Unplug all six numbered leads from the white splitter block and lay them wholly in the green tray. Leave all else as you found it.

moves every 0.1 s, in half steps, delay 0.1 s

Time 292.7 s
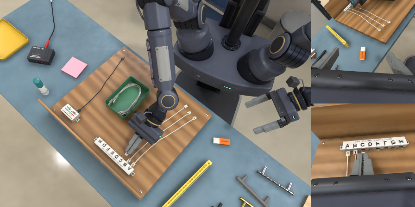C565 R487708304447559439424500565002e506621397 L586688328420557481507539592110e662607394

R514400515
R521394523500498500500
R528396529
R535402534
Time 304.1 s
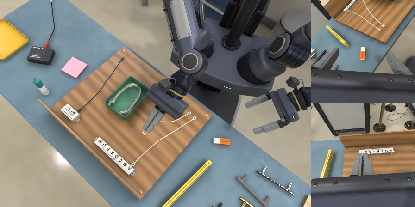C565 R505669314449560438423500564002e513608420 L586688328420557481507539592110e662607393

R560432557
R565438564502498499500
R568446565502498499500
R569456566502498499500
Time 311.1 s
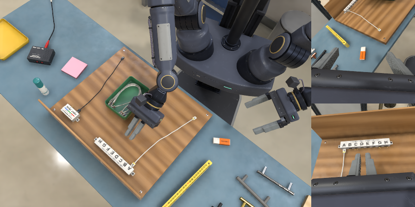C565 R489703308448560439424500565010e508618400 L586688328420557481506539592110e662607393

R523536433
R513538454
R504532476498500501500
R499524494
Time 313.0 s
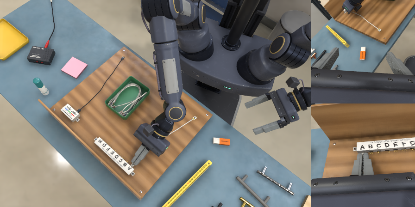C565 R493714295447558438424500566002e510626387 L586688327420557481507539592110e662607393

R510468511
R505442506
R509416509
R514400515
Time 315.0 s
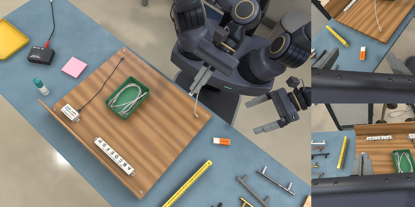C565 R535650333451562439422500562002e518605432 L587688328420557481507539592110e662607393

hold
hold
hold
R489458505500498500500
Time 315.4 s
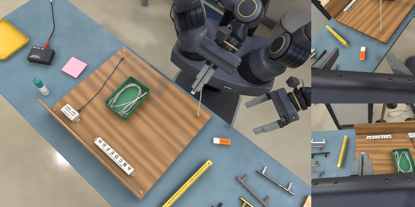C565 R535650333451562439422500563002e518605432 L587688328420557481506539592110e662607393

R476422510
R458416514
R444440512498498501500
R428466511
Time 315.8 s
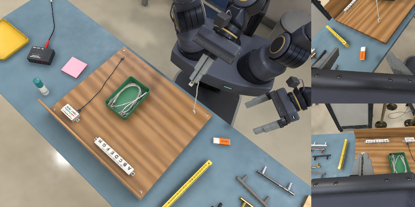C565 R529637335452562439421500562002e516606439 L587688328420557481506539592110e662607393

R415486513496500502500
R405494516
R399498517
R392498516498500501500
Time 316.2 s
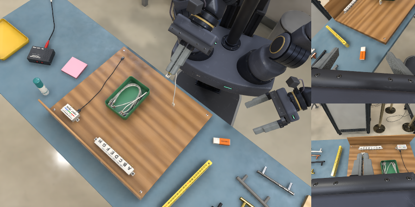C565 R511634337452561437421500561002e515607449 L587688328420557481507539592110e662607393

R391500514496500502500
R391504514
R395514514497502504500
R405526511
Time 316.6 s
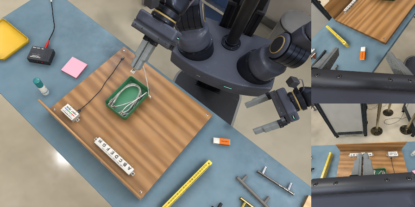C565 R488635340451560437421500561002e516608455 L586688328420557481506539592110e662607393

R418536510
R429532511498500501500
R437526513
R450522516498500501500
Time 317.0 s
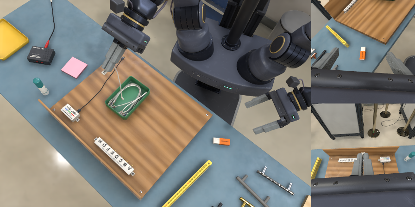C565 R471642341450559436421500562002e517608455 L586688328420557481507539592110e662607393

R461528520498500501500
R486544529
R510562538498500501500
R524574539
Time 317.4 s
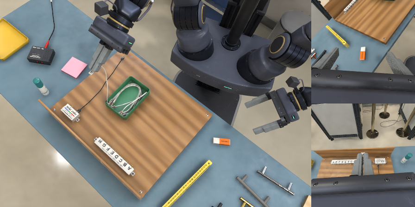C565 R465650346450558435421500562002e518608459 L586688328420557481507539592110e662607393

R528584538
R526592525502500499500
R525596510
R526594489
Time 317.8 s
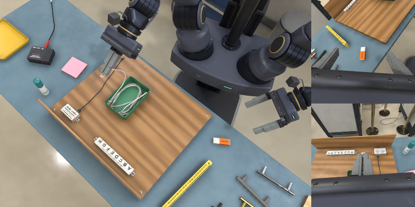C565 R470668352450557435421500562002e520608460 L586688328420557481507539592110e662607393

R530590474502500499500
R533586463504500498500
R533582459
R525580465501500497500
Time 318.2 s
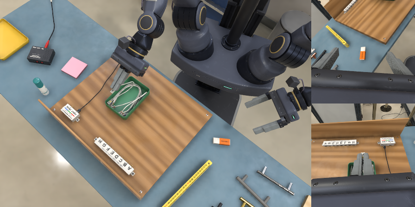C565 R476686346450559437421499562002e513607444 L586688328420557481506539592110e662607393

R517572476
R508556489
R505538497500500500500
R501518502
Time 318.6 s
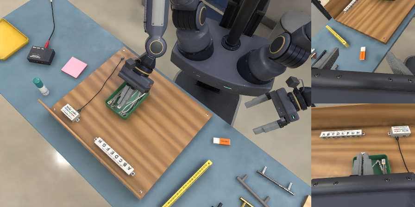C565 R479700342451560437421500561002e508609432 L586688328420557481506539592110e662607393

hold
hold
hold
hold
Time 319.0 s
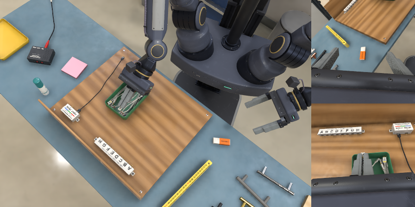C565 R479702342451560437421500561002e508609431 L586688328420557481506539592110e662607393

hold
hold
R501502502
R504520500502500499500
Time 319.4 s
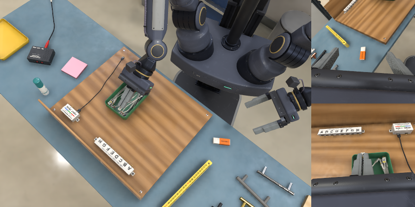C565 R479702342451560437421500561002e508609431 L586688328420557481506539592110e662607393

R508536498
R506540499501500497500
R503530501501500497510
R501516502502498499508
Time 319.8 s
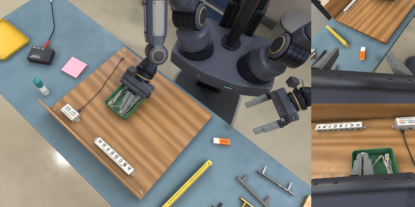C565 R480709341451561437421500561002e504611425 L586688328420557481506539592110e662607393

hold
R501500502500500500500
hold
hold
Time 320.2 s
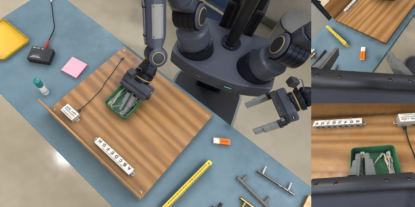C565 R480710341452562438421500561010e504611424 L586688328420557481506539592110e662607393

hold
hold
R499474503
R502450504
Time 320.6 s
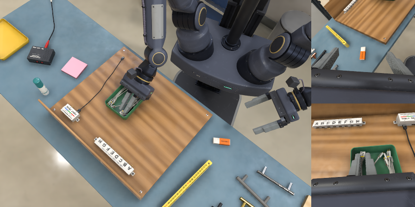C565 R480710341452562438421500561010e505611426 L586688328420557481507539592110e662607393

R512424514
R524416530500500500540
R537414548500500500540
R546424562500500500540
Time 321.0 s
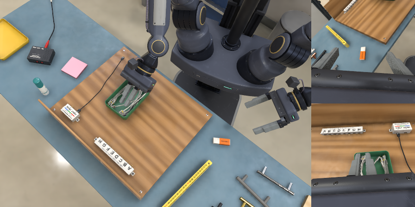C565 R483695345452561438421500561010e513607444 L586688328420557481507539592110e662607393

R552432573498500501540
R550442573498500501540
R546454571498500501540
R540464563500500500540
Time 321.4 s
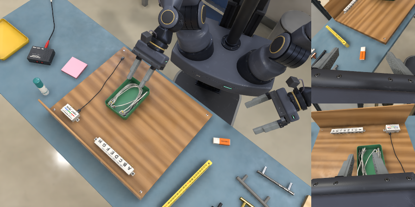C565 R493681359452560437421501561050e522611469 L586688328420557481507539592110e662607393

R529478548501500502540
R518488531501500502540e501524542
R510496515500500500534e496512520
hold
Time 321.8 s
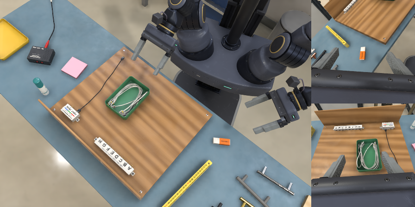C565 R499677368451560436421500561097e523616479 L587688328420557481507539592110e662607393

hold
hold
hold
R485510487504508498460
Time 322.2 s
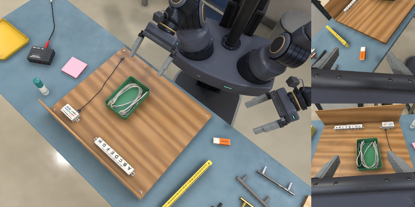C565 R499677368451560436421500561110e523616479 L586688328420557481506539592110e662606393

R470526470506516495460
R455546451509524491460
R446564442511530490500
R445578443511530490500
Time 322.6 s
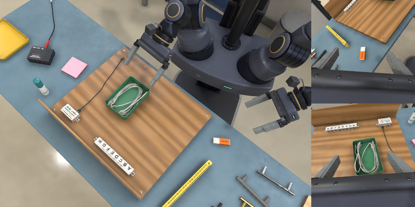C565 R490686359446567449431500573094e518608457 L587688328420557481506539592110e662606393

R450580449509528491460
R460576460505522493460
R470566470504516494460
R482548482503510496460
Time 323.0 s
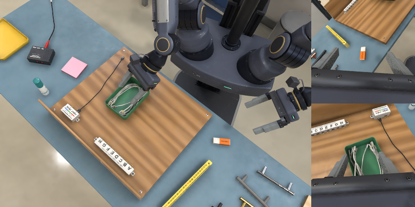C565 R482702350443572461444500583067e510608432 L586688328420557481506539592110e662606393

R491530491501506497460
R496514497500504500460
hold
hold
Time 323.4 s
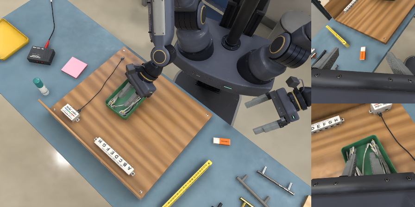C565 R480706349442573464447500585030e508609426 L586688328420557481506539592110e662606393

hold
hold
hold
R501512502
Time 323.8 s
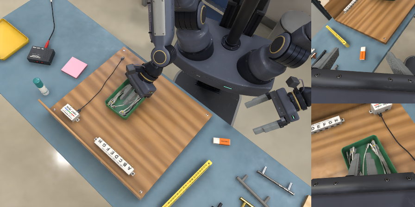C565 R480706349442573464447500585013e508609426 L586688328420557481506539592110e662606393

R501524502
R501532502
R501530502
R501522502
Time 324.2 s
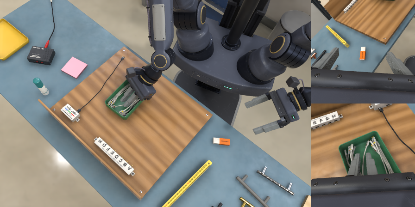C565 R480712349442573464447500585013e507610421 L586688328420557481506539592110e662606393

R501514502
hold
hold
R502500504499500498496
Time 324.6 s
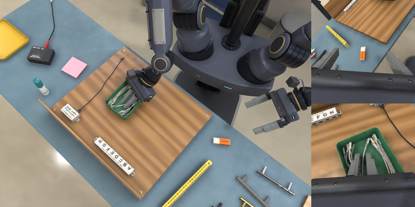C565 R480714349442573464447500585013e506611420 L586688328420557481506539592110e662606393

hold
hold
hold
R501500502500500500497
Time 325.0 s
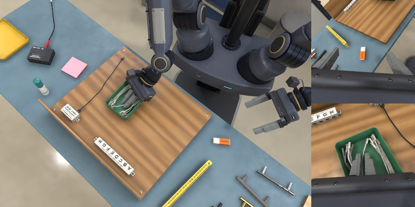C565 R480714349442573463447500585007e506611420 L586688328420557481506539592110e662606393

hold
R501500502500500500497
hold
R499500503500496500500
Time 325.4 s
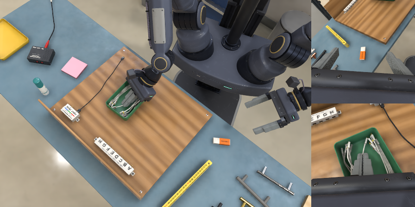C565 R480714349442573463447500585001e506611420 L586688328420557481506539592110e662606393

R497498504500488500500
R495496507500478500500
R491496509500468500500
R490496512500464500500
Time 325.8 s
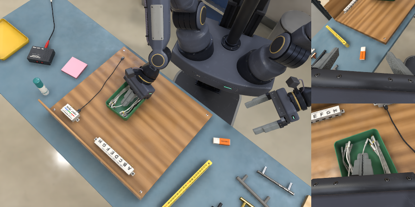C565 R479713350448573455435500576001e506610425 L586688328420557481507539592110e662606393

R490498512500462500500
R494498510500464500500
R494498510500468500500
R496498509500474500500
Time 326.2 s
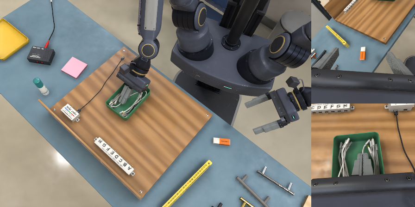C565 R478713351461573444418500557001e506609433 L586688328420557481507539592110e662606393

R496498506500482500500
R499498503500490500500
R501498502
hold
